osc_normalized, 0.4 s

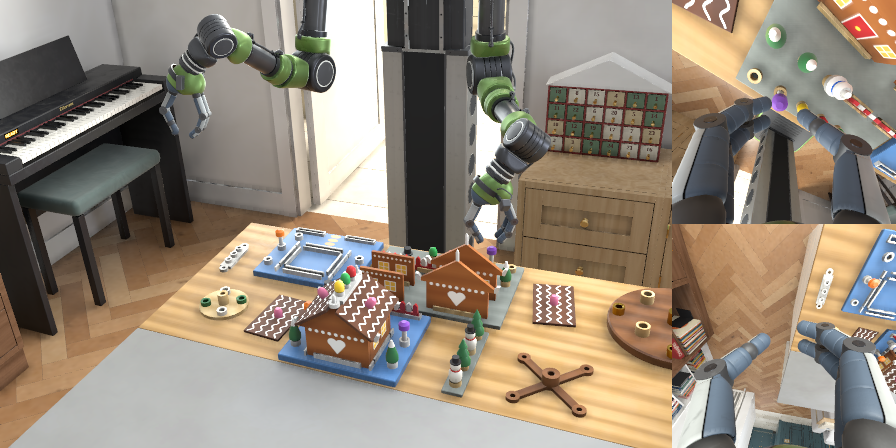R 500 -406 322, 19 -8 -98, -23 96 -13, 29, tips 0 -24 145, 12 23 146, -12 23 146. L 393 301 96, 0 -1 -100, 50 -87 1, 28, tips 0 23 146, 12 -22 146, -12 -22 147. Base. Camera 1863 635 951, -79 -39 -48, -41 91 -7

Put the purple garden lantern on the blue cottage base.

[0.000, 0.000, 0.000, 0.000, 0.000, 0.000, 0.53, 0.000, 0.000, 0.000, 0.000, 0.000, 0.000, 0.000, 0.000, 0.000, -0.001, 0.001, -0.028, 0.000, 0.000, 0.000, 0.56, 0.000, 0.000, 0.000, 0.000, 0.000, 0.000, 0.000, 0.000, 0.000, 0.000, 0.000, 0.000]
